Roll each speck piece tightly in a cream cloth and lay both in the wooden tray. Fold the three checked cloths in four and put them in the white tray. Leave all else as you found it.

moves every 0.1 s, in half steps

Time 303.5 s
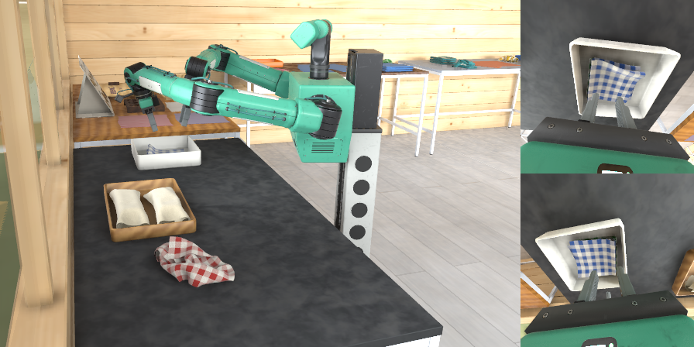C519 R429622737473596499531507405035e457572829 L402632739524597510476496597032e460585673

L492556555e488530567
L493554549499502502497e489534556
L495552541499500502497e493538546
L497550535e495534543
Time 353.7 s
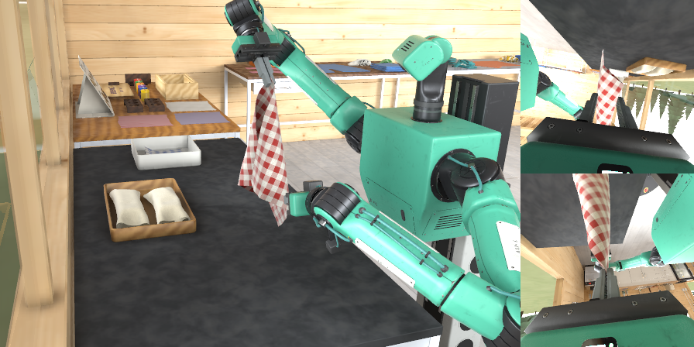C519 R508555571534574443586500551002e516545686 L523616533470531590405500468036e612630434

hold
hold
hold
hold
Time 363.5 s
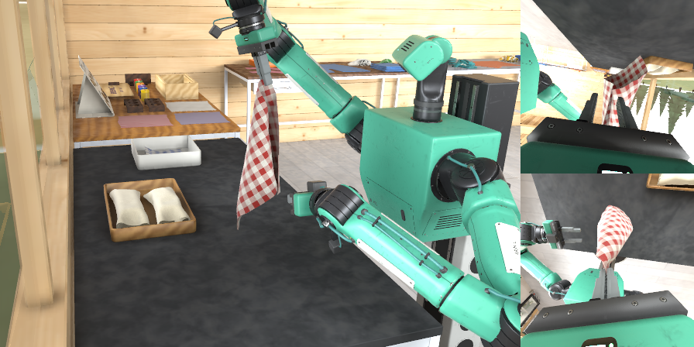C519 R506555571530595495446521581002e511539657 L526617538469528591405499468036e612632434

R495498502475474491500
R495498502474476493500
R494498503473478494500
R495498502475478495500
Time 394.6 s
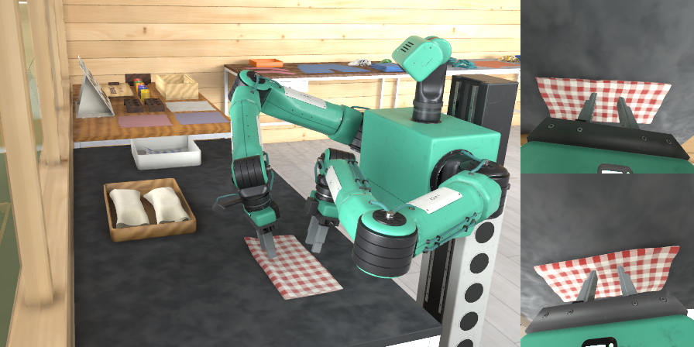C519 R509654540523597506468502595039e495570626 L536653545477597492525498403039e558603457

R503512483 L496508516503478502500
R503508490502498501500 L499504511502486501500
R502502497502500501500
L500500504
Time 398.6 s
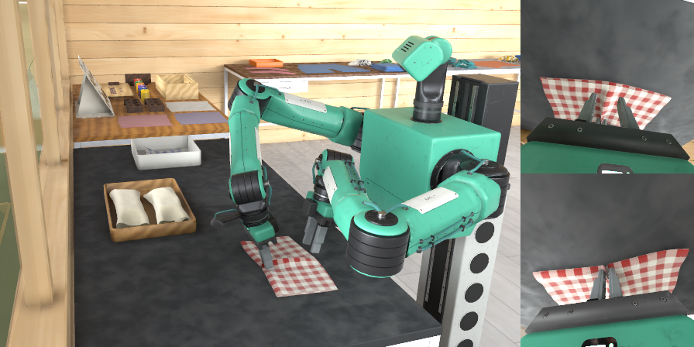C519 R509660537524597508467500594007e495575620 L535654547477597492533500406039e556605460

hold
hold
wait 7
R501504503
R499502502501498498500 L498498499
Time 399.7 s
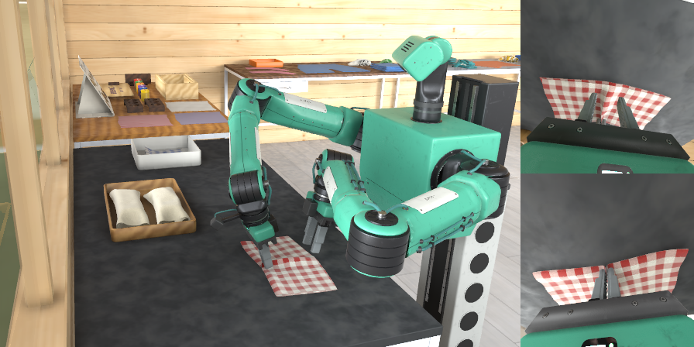C519 R509660537525597508467500594003e495575620 L535654547477597492533500406039e556604460

R496500500501498494500 L496500500
R490496497502500492500 L492500498
R486494497503500490500 L490498497502500501500
R486492497503500490500 L487498495
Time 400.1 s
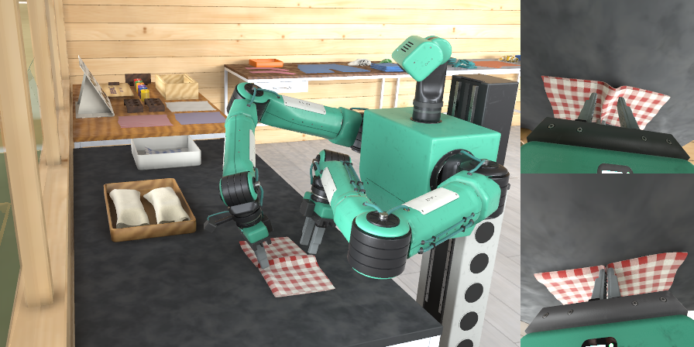C519 R506660536531595510466501594003e494577619 L533654546477597492533501406039e556605459

R486492497503500490500 L485498494
R486494497503500490500 L484500496
R486494497503500490500 L486500497499500502500
R486494497504500493500 L487502495
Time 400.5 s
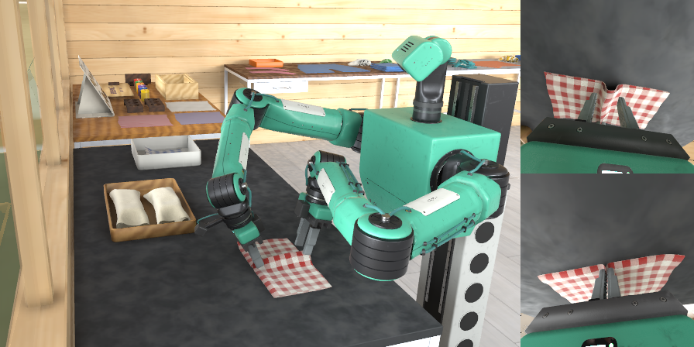C519 R503659535537592512466501594003e494581617 L530654545477597492533501406039e557605458

R490496497502500497500 L490500497499500502500
R497498498501500498500 L496500500499500502500
L499498502
hold
hold
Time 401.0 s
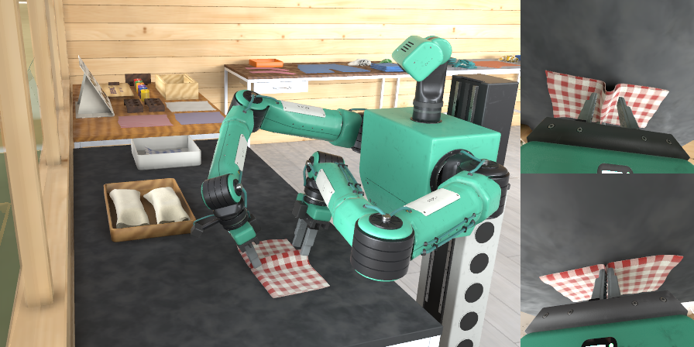C519 R502658535538591513467500594003e494582616 L529655545476597492533500406039e558605458

L502502501
L499506502
L499512502
L499516502
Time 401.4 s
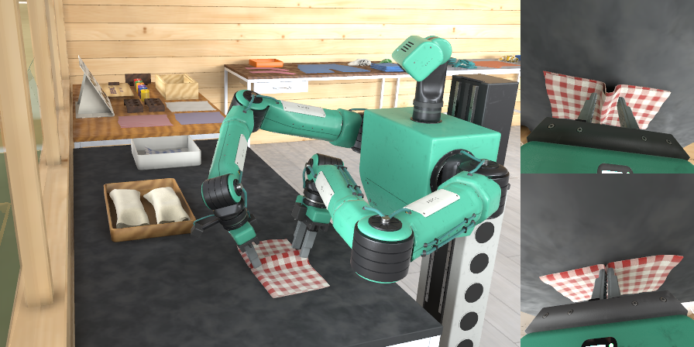C519 R502658535538591513467500594003e494582616 L528656544476597492533500406039e558606458

L499518502
L497518501
L497514501
L499508502
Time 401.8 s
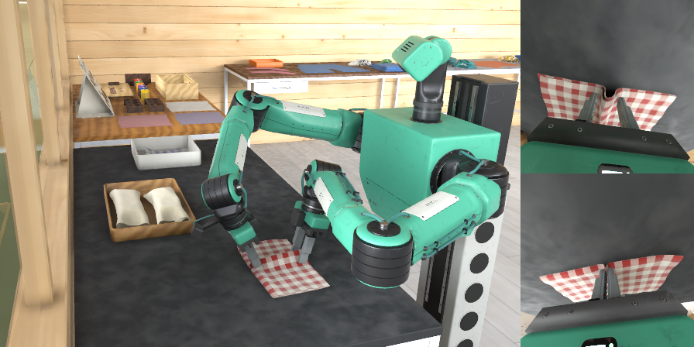C519 R502658535538591513467500594003e494582616 L528660544476597492533500406039e558609458

hold
hold
L502498501500500500493
hold
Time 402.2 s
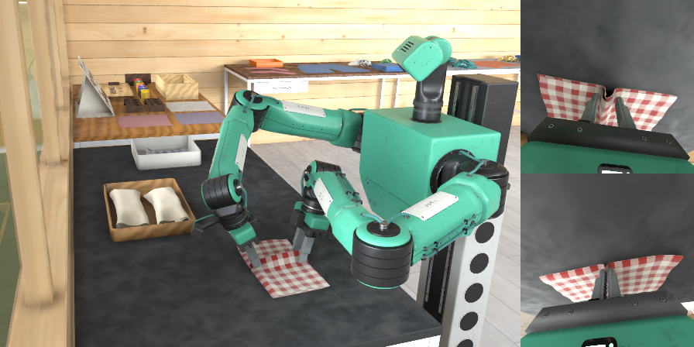C519 R502658535538591513467500594003e494582616 L528660544476597492533500406032e558609458

hold
hold
L501500503500500500492
hold
L502498501500500500490
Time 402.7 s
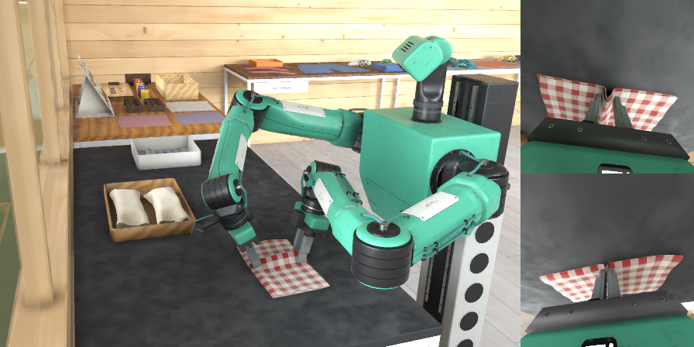C519 R502658535538591513467500594003e494582616 L528660544476597492533501406024e558609458

L502498501499500502490
hold
hold
hold
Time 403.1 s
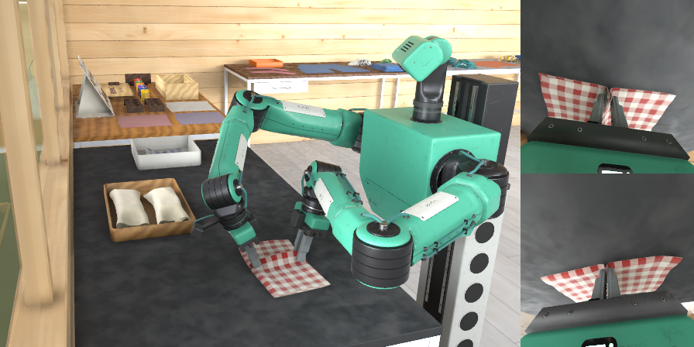C519 R502658535538591513467500594003e494582616 L528660544475597492533501406014e558609458

L502498501500500500493
L502498501500500500493
L501498503500500500503
Le499494502
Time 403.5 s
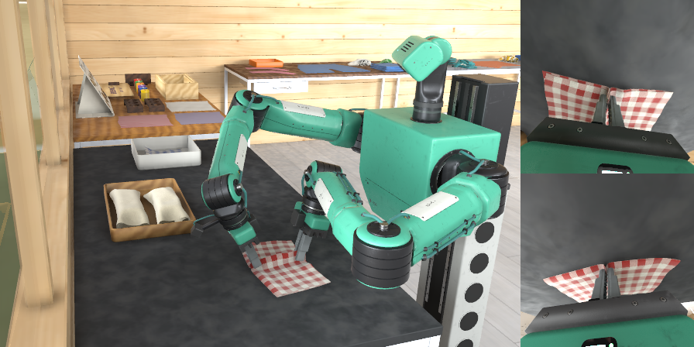C519 R502658535538591513467500594003e494582616 L528660544475597492533501406008e558609458

L501498503500500500495
L502498501
hold
hold
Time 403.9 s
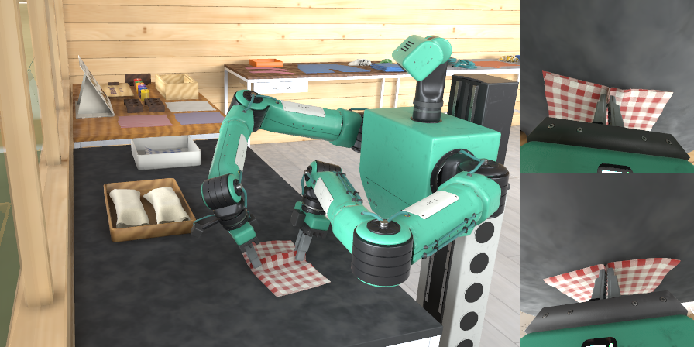C519 R502658535538591513467500594003e494582616 L528660544475597492533501406005e558608458

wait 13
R501492503 L502492501
R501482503499500502500 L502484501
R501464503497500505500 L502470501499500502500
R501450503498500508500 L503458502
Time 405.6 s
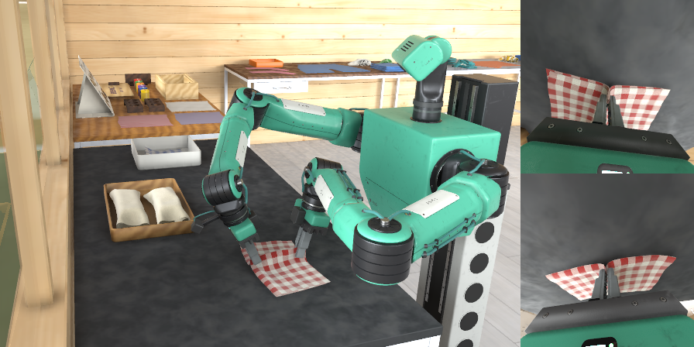C519 R502655535537592513467501594003e494579617 L527657544475596492533501406005e558606458

R501438503498500508500 L503446504498500503500
R501432503496500507500 L501438503
R500428504497500505500 L499434502
R498428503499500506500 L501432503499500502500
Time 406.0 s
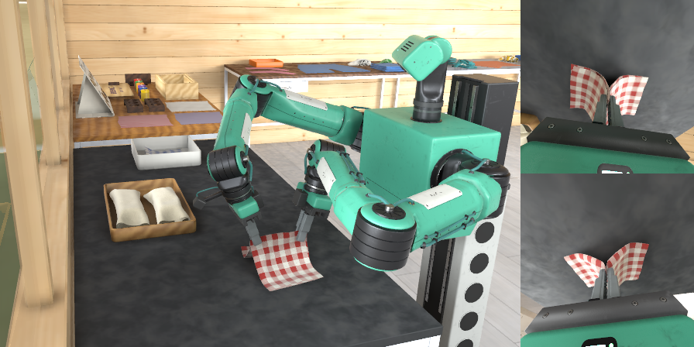C519 R502642535532594511467501594003e496571620 L527645544473596491533501406005e557599458

R499428502 L501432503
R501428503498500503500e516462504 L501430503e502450505
R500428504498500503500 L500430504e510424506
R500428504 L500428504e513426505
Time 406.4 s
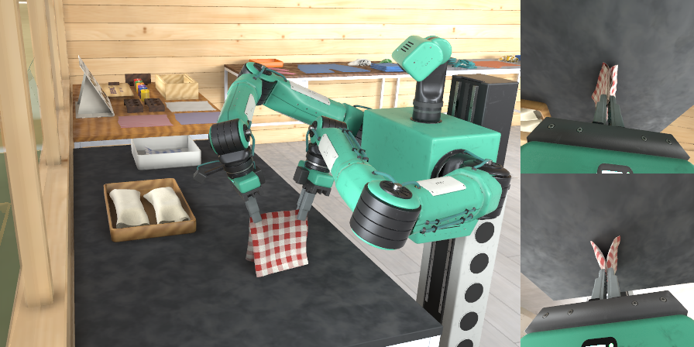C519 R501627536529595510467501594003e499562622 L527631545473596491533501406005e558588459

R498428503 L500428504e510444506
R496430503499500502500 L498430503
R498436503 L498436503
R500442504 L500444504e511456509
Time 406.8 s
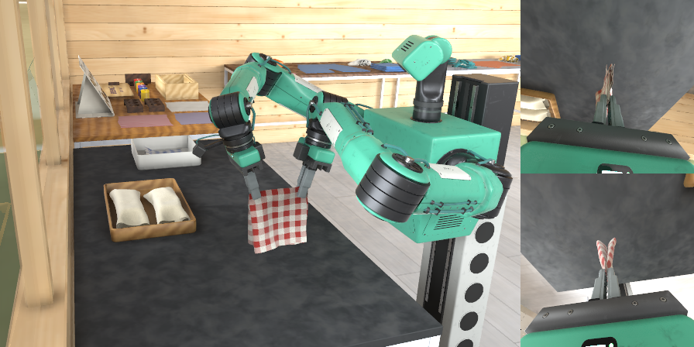C519 R501613536528595509467501594003e502556623 L526617545473596491533501406005e560578461

R501458503 L503458504497500501500e515452506
R499472502 L503472504e514462503
R501488503 L501486503
R499496502
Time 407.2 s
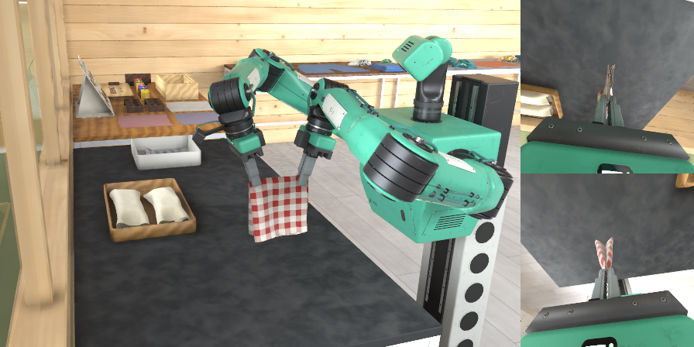C519 R501607536528595509467501594003e503554623 L526611546472596490533500406005e563570462

L502498501
hold
hold
hold
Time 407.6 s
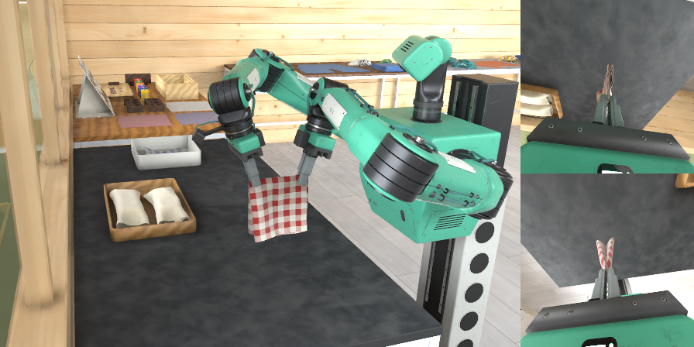C519 R501607536528595509467501594003e503554623 L526611545472596490533500406005e563570462

hold
hold
hold
hold
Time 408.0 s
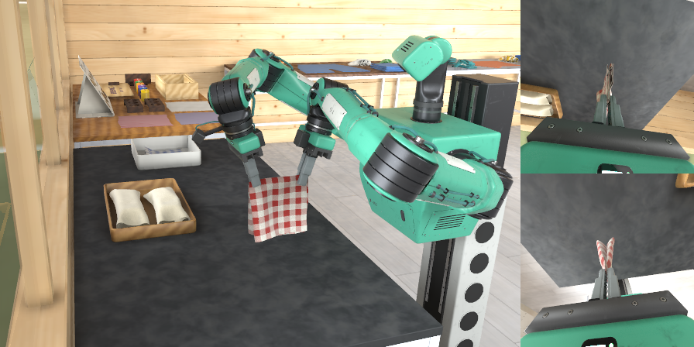C519 R501607536528595509467501594003e503554623 L526611545472596490533500406005e563570462

hold
hold
hold
hold
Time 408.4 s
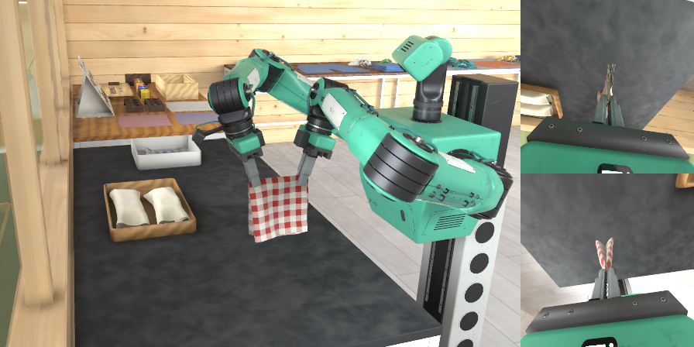C519 R501607536528595509467501594003e503554623 L526611545472596490533500406005e563570462

B500499500
B500495500
B500489500
B501482499
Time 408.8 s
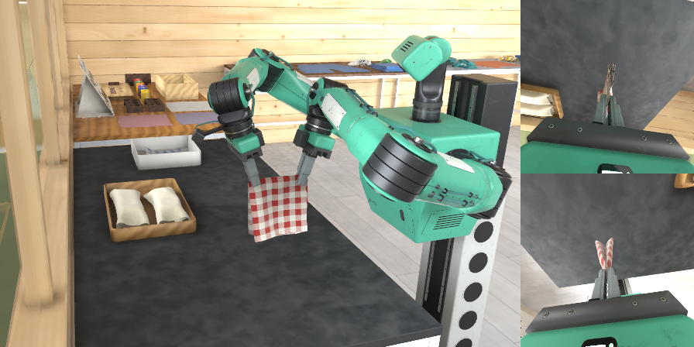C519 R500607538528595510467500594003e503554625 L526611547472596491533501406005e562570464

B501475498
B501469498
B501463498
B501458498
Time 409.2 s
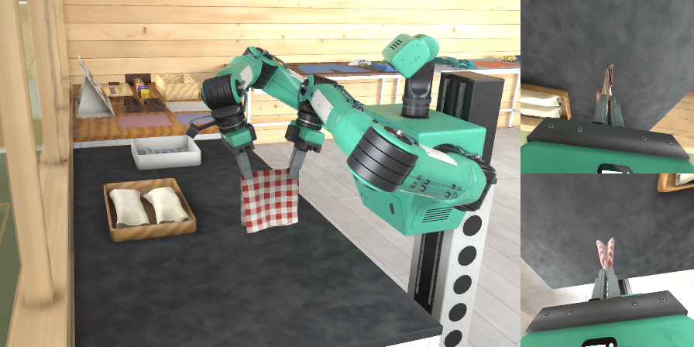C519 R495607550528595509467501594003e498554637 L521611559472596491533500406005e557570476

B501452498
B501447497
B502442497
B502439497
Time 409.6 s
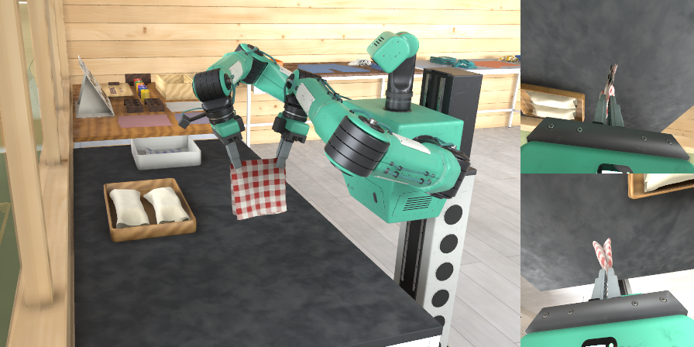C519 R487607571528595509468501595003e491554658 L513611580472596491532500405005e548570496

B502435497
R502498501 B502431496
B502428496
B502426496
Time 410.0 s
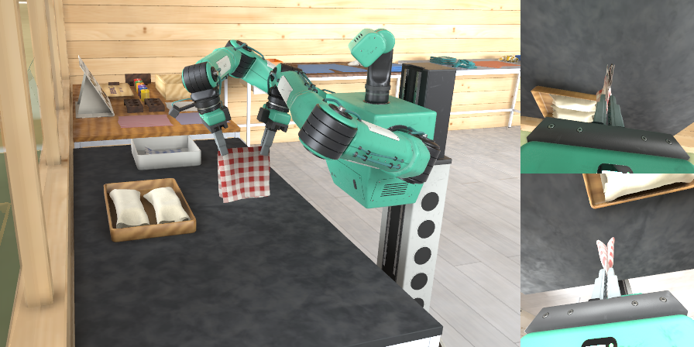C519 R477607599529595509469501595003e482554685 L503611607472596491531500405005e537570523

B502424496
B502423495
B502423496
B502423496
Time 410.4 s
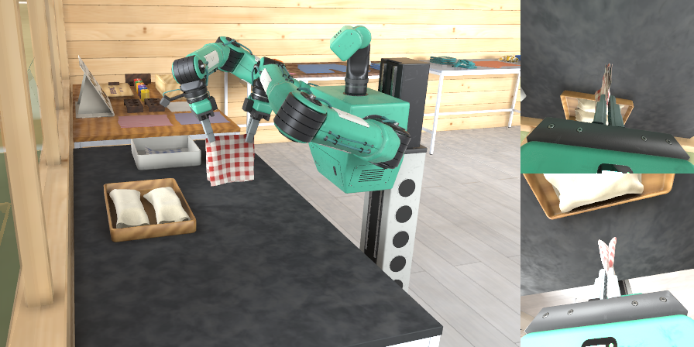C519 R466607630529595508470501595003e471554717 L492611639472596491530500405005e525570554

B502424496
B502425496
B502427496
B502429496
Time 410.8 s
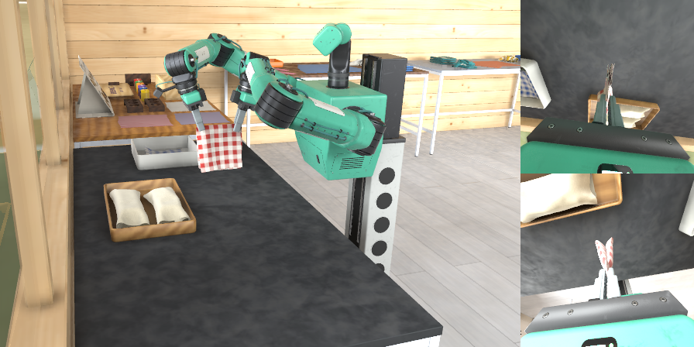C519 R455607661529595508471501596003e462554748 L481611669472596492529500404005e513570584

B501432496
B501436496
B502440497
B502444497
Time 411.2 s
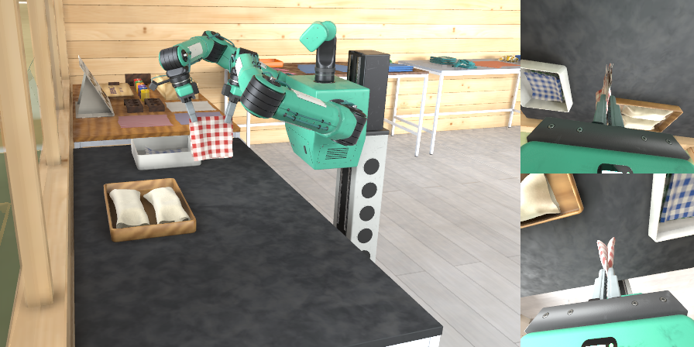C519 R446607689529595507472501596003e454554775 L472610697472596492528500404005e504570610

B501449497
B501454498
B501460498
B501466498
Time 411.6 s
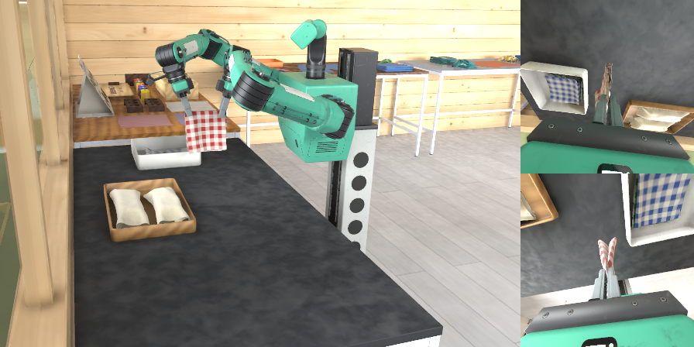C519 R440607708529595507473501596003e448554794 L466611716472596492527500404005e497570630

B501471498
B501477499
B501484499
B500491500
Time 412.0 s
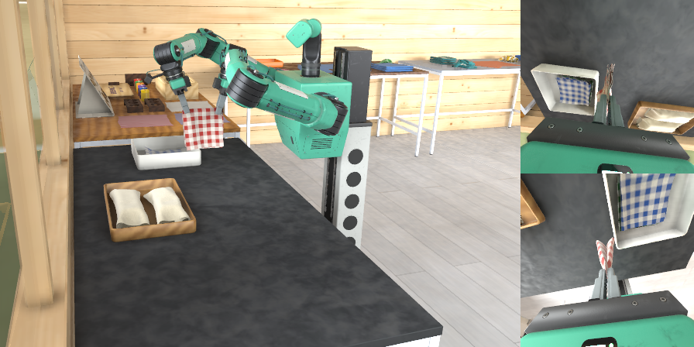C519 R436607719529595507473501596003e445554804 L462611726472596492527500404005e493570639

hold
hold
hold
hold
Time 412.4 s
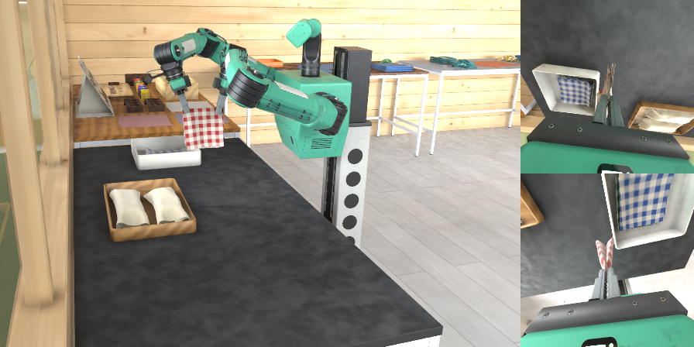C519 R437607719529595507473501596003e445554805 L463611726472596492527500404005e493570640

hold
hold
hold
hold
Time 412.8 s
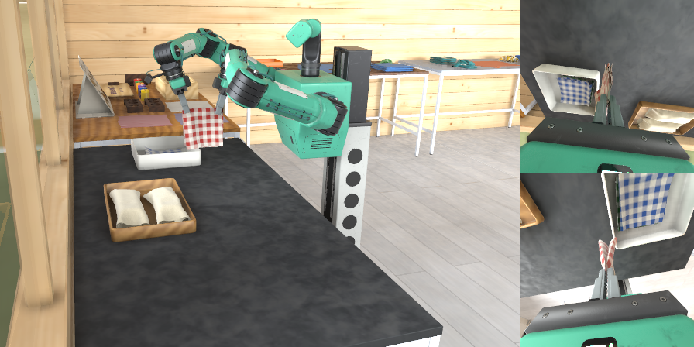C519 R436607719529595507473501596003e445554805 L463611726472596492527500404005e493570640

hold
hold
hold
hold
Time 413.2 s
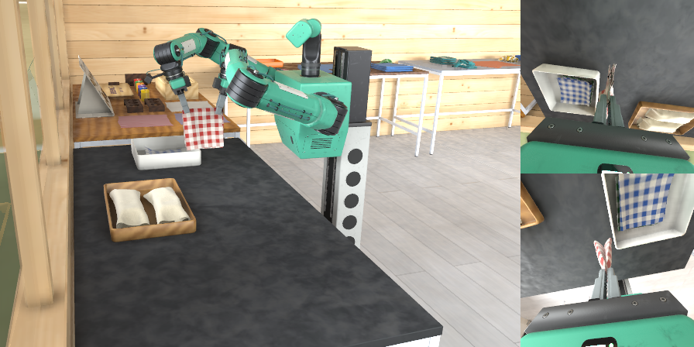C519 R436607719529595507473501596003e445554805 L463611726472596492527500404005e493570640

hold
hold
hold
hold
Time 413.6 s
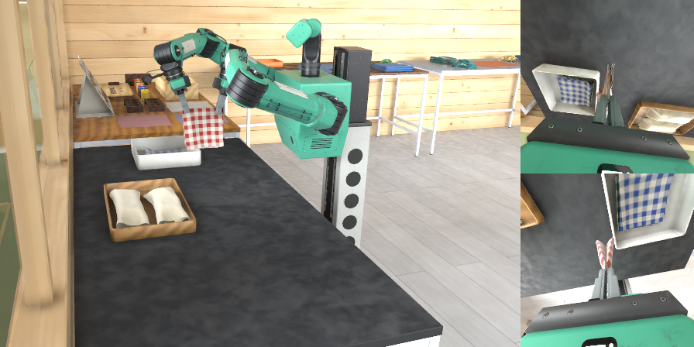C519 R436607719529595507473501596003e445554805 L463611726472596492527500404005e493570640

hold
hold
hold
hold
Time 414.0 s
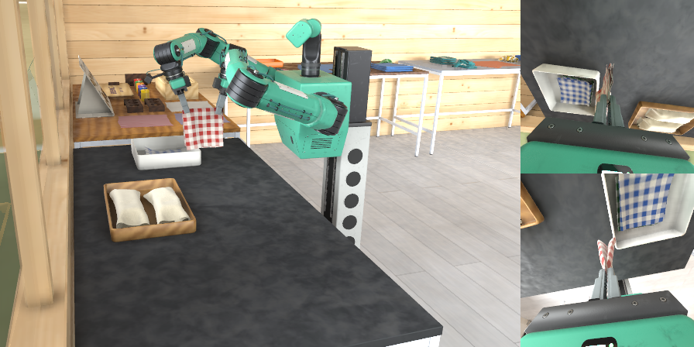C519 R436607719529595507473501596003e445554805 L463611726472596492527500404005e493570640

hold
hold
hold
hold
